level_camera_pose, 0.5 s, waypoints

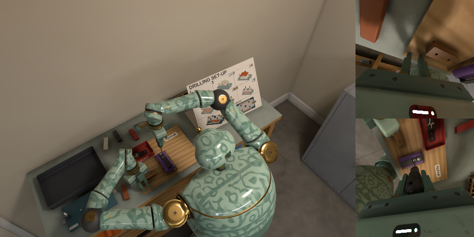R -155 1068 690, 0 100 -2, -46 1 89, 33. L -240 1245 538, 30 91 -28, 67 0 74, 18. Base. Camera 1269, -5 79 61, 100 6 0
R461767423500600498454501589033 L440811384530591472567500574018 B500500500

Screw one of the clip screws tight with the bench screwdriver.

R461767422499600498400499501000 L440812384530591472567500574018
